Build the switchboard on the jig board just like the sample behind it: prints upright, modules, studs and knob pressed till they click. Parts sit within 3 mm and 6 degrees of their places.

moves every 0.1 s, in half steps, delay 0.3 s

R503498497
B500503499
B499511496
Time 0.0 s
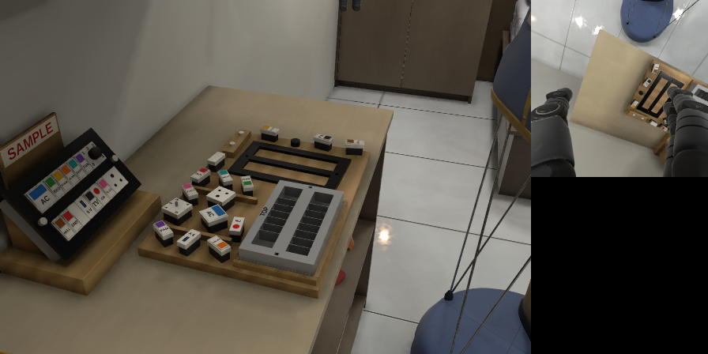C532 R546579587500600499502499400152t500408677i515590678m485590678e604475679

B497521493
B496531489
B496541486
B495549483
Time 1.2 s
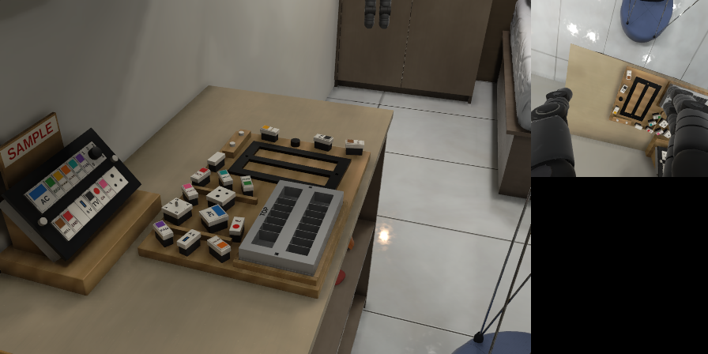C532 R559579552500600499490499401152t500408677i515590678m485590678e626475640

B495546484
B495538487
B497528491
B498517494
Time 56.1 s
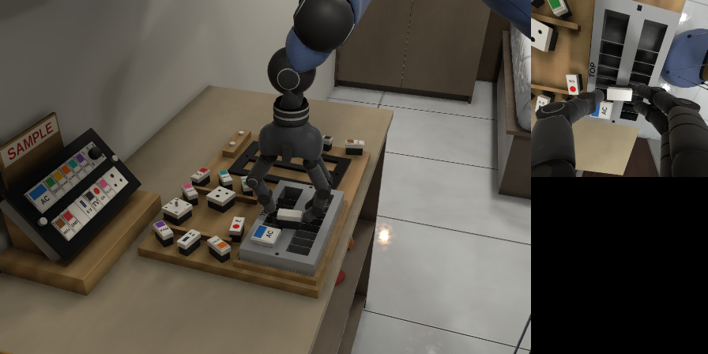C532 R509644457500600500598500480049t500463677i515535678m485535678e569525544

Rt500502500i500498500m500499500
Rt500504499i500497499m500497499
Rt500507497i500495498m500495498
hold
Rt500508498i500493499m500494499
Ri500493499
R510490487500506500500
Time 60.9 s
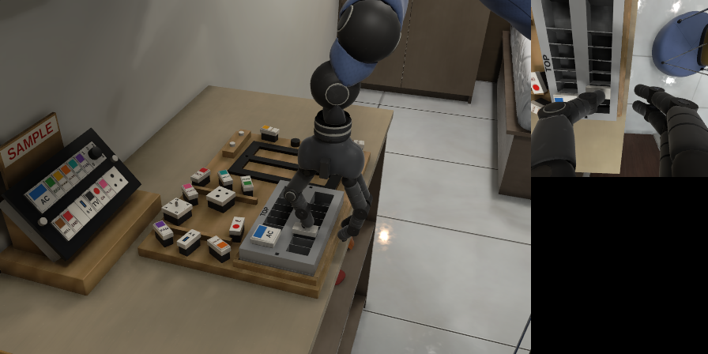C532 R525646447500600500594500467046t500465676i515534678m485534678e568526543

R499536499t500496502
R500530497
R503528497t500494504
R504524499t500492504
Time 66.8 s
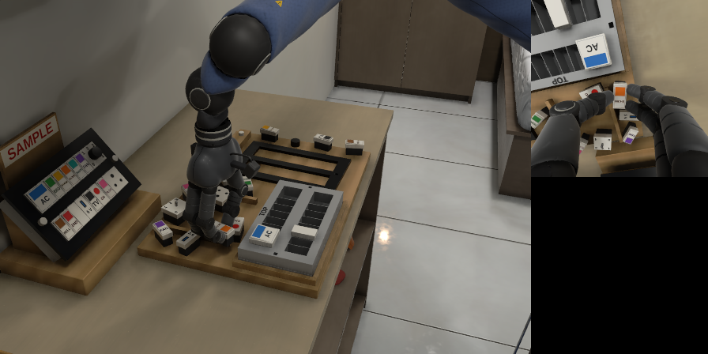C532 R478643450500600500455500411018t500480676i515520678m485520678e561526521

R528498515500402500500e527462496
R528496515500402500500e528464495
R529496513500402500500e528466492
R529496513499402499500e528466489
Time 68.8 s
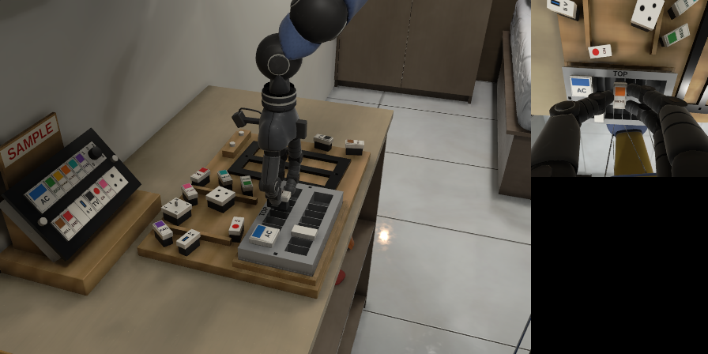C532 R504642466500600500533500594018t500480676i515520678m485520678e589496519

hold
hold
hold
R500502497501500501500t500510497i500491497m500492498e489508505
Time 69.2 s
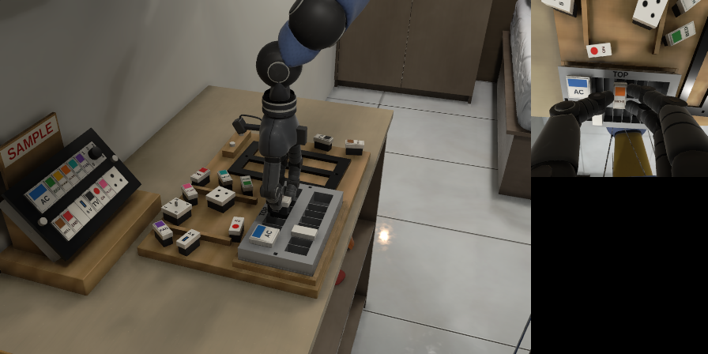C532 R504644466500600500533500594018t500480676i515520678m485520678e587498521

R500506497503502503500t500512496i500489496m500491497e484514512
R501512499m500490497e483520517
R503516497e480524519
R503516497e480524519
R500514497e480522517
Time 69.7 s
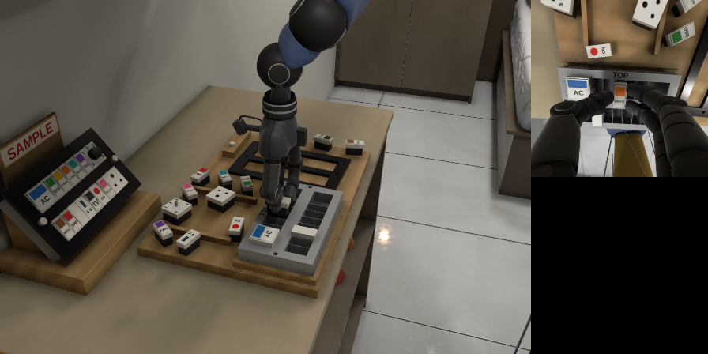C532 R504645466499600501534500594017t500480676i515519678m485520678e585500523

R500510497e481522518
Re484520518
hold
R501500499
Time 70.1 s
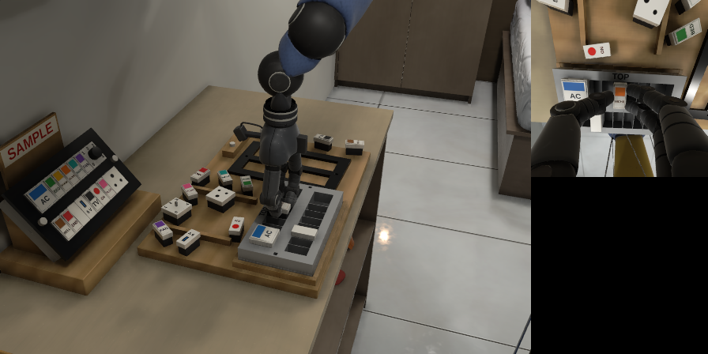C532 R504648466499600501534500594017t500480676i515519678m485520678e582503526

hold
hold
Rt500506498i500495499m500495499
R501498499t500499500i500499500m500499500e491514514
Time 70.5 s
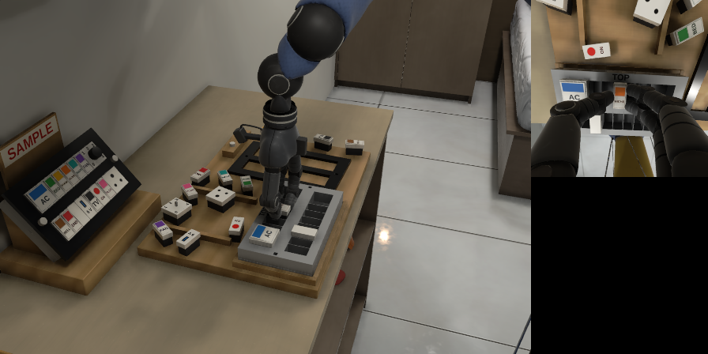C532 R504649466499600501534500594017t500480676i515519678m485520678e581505528

Rt500498500i500501500m500501500e490516518
Rt500498500i500502500m500502500
hold
hold
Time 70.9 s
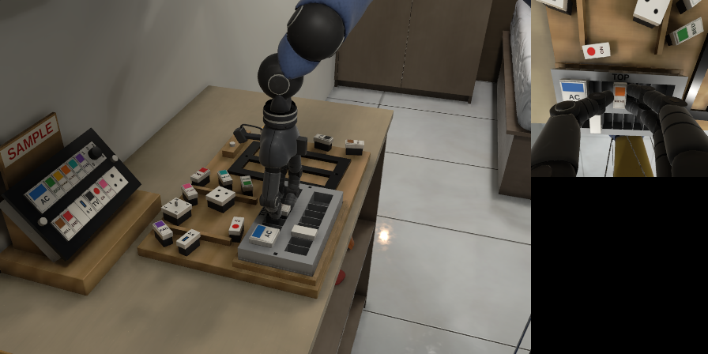C532 R504649466499600501534500594019t500478676i515520678m485520678e580507530

R501492496
R501484499e498506513
R503476500t500499500i500501500e497512525
R504472504e495516535
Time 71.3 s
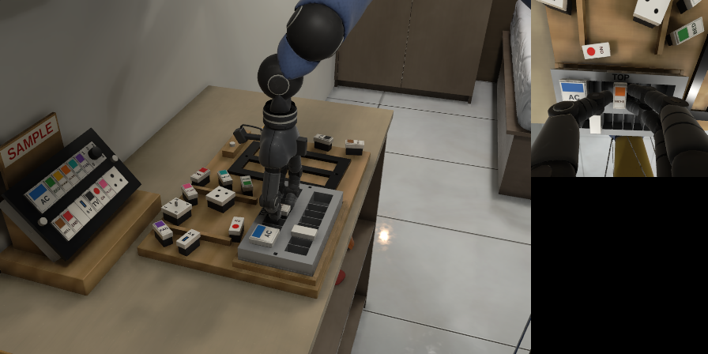C532 R504649466499600501534500594022t500477676i515522678m485522678e580507530

R508476511e495520544
R512488521499500499500t500499500m500501500e492528552
R514496526e494526548
R512498521500500497500
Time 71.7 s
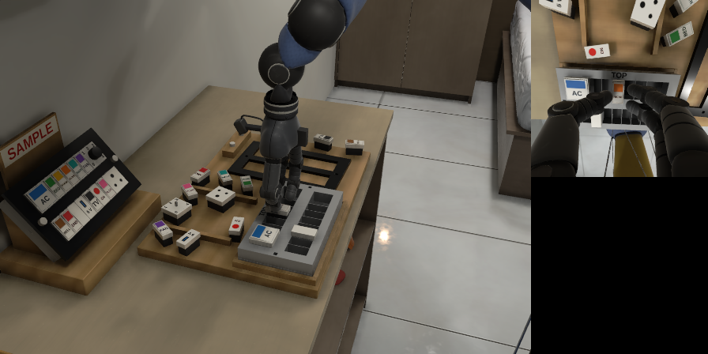C532 R504644467499600501534500594023t500477676i515522678m485522678e580508535

R510500510
R506504503
R501510499
R501518499
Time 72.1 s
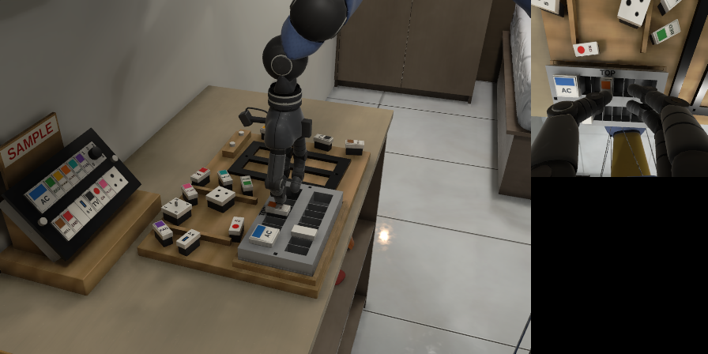C532 R507643473500600500534500594024t500476676i515523678m485523678e580512545

R501524496
R501530496t500497502
R503536497
R503538500t500493504
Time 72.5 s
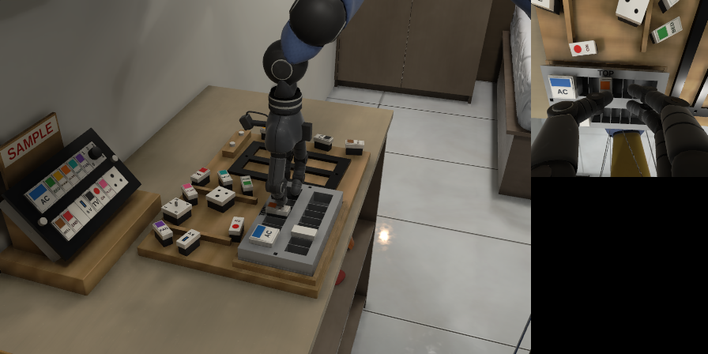C532 R507646473500600500534500594022t500478675i515523678m485523678e579513545

Rt500492504
Rt500491505
R503520503t500490506
R503506503t500489506
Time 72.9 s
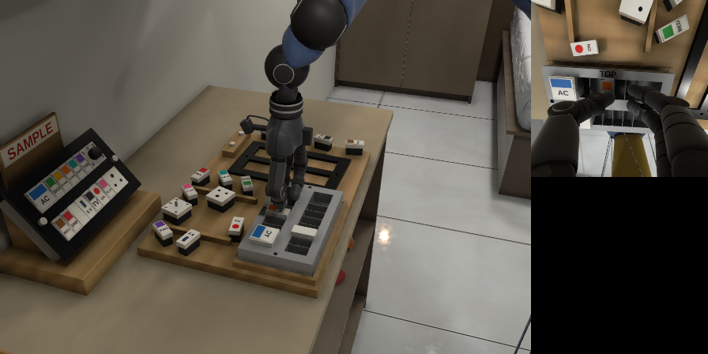C532 R507647472498600498534502594019t500481673i515523678m485523678e578515547

R503500503t500488506
R503498500
R503498500t500490504
R503500497
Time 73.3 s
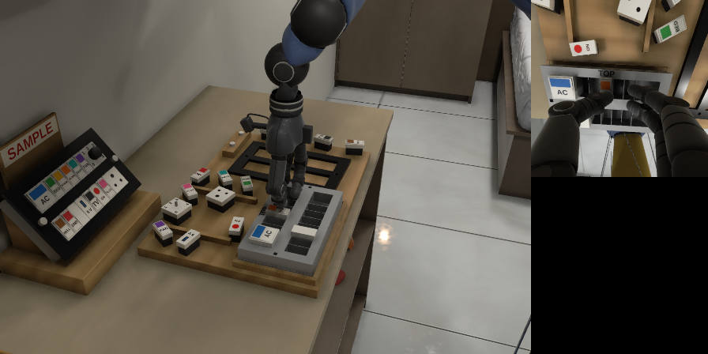C532 R507647473499600498534502594023t500477677i515523678m485523678e579515547

Rt500492502
Rt500493501
Rt500494500
R499498499t500489500i500506500m500506500
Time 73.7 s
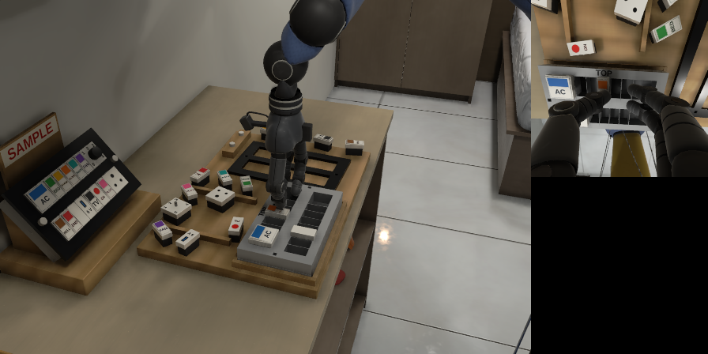C532 R507646473500600499535501594027t500474679i515523678m485523678e579514547

R496488504500496500500t500481499i500513500m500512500
R484484521500486500500t500483498
R470488543500474500500t500497498e498510516
R452494563500462500500t500505499e487538538
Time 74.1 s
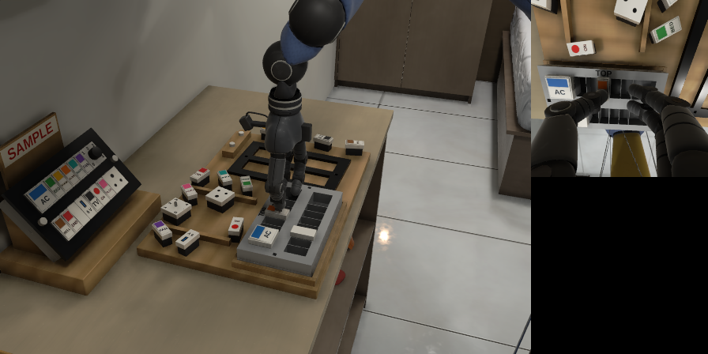C532 R506645474500600499533501594042t500463679i515527678m485528678e579514546

R442498578500454500500t500508500e482548545
R442500581501454501500t500505500e482548542
R449498571501456501500e485536528
R461500552501466501500e487530518
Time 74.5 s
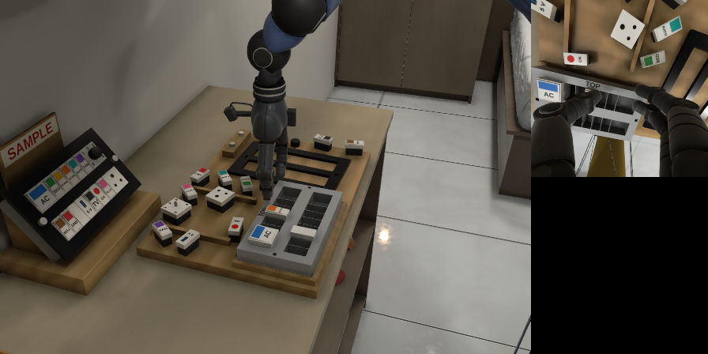C532 R498644485500600499512501599053t500459677i515535678m485535678e579516551

R477502531501480501500e486528514
R488508514501490501500e487524510
R497514503e487520504
R501514499
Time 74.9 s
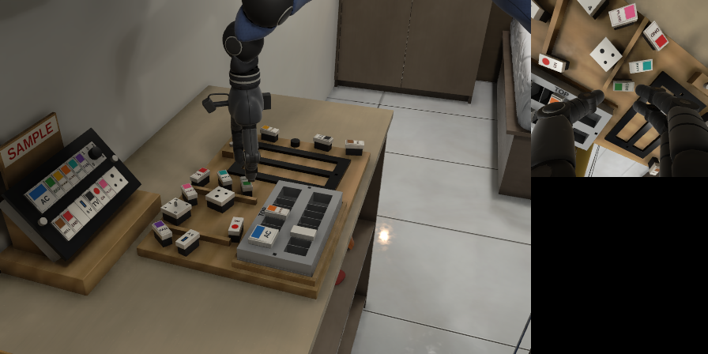C532 R488645499500600499483501599050t500463677i515536678m485535678e577524558

hold
hold
R501498496
R501498496
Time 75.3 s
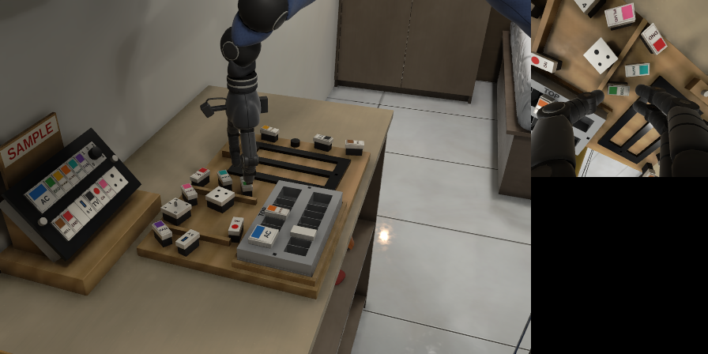C532 R487648501500600500480500598050t500463677i515536678m485535678e575528560

hold
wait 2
R503502497
R503510497
R503522497
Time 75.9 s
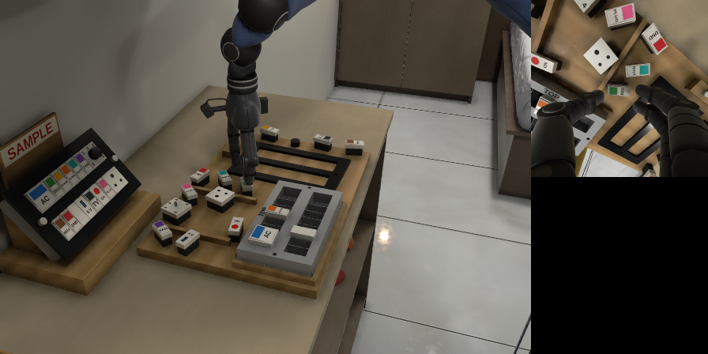C532 R487648501500600500480500598050t500463677i515536678m485535678e575528560

R501530499t500505500i500495500m500495500
R501528499m500494500
R501518499t500506500i500494500
R503506497t500501500i500499500m500499500
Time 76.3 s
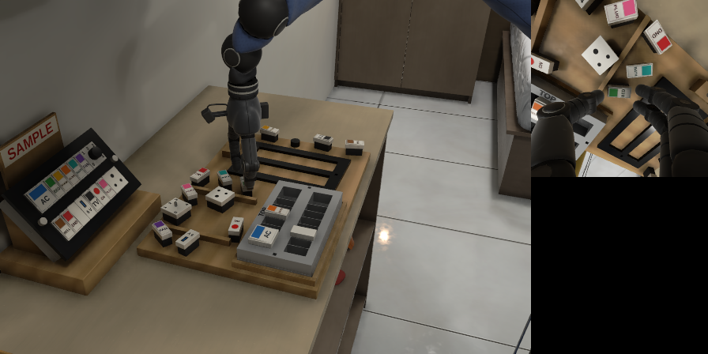C532 R487653500500600500480500598048t500464677i515535678m485534678e574530561

Rt500504499i500498499m500498499
Rt500507498i500496499m500496499
Rt500508497i500494498m500494498
hold
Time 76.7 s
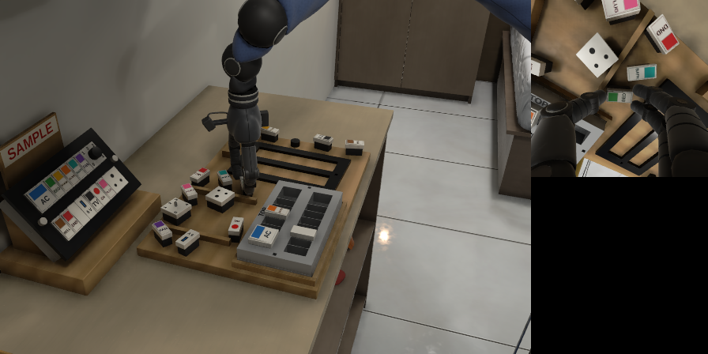C532 R487655500500600500480500598041t500467677i515531678m485531678e573532561

Rt500508498i500493498m500493498
Ri500494499m500494499
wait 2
R501488499500502500500
R501472496500504500500
R504444487500514500500
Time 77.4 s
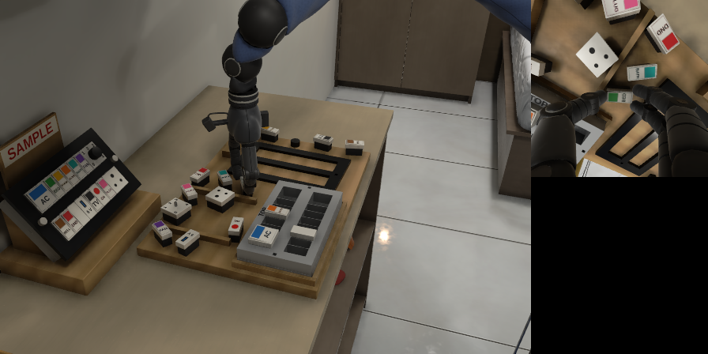C532 R487655500500600500480500598039t500468676i515531678m485530678e573532561

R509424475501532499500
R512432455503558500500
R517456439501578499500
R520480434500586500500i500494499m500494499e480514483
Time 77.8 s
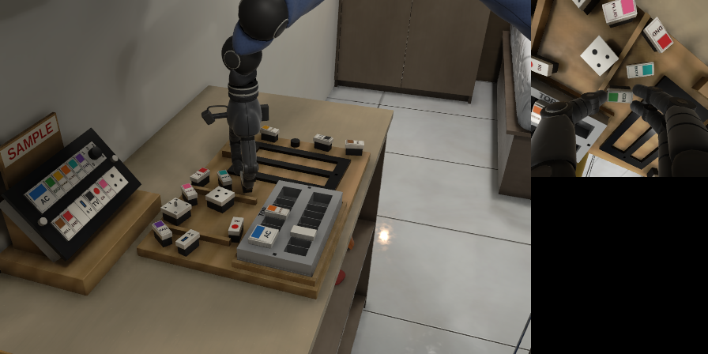C532 R488647499500600499489501599039t500468676i515531678m485530678e575527560

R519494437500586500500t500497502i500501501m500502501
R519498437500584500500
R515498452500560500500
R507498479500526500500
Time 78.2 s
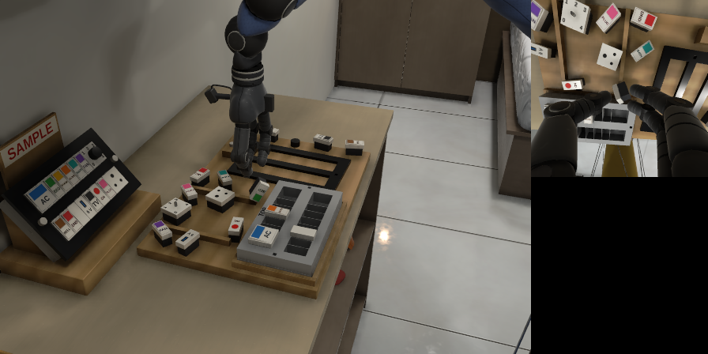C532 R491639486500600500546500589026t500476675i515525677m485524677e572529557

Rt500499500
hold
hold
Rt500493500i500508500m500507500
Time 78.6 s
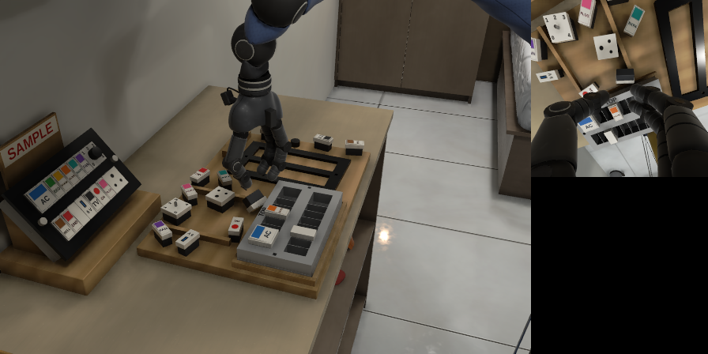C532 R493639479500600500574500567033t500472677i515527678m485527678e570531555

Rt500491500i500510500m500509500
Ri500508500
hold
Rm500502500
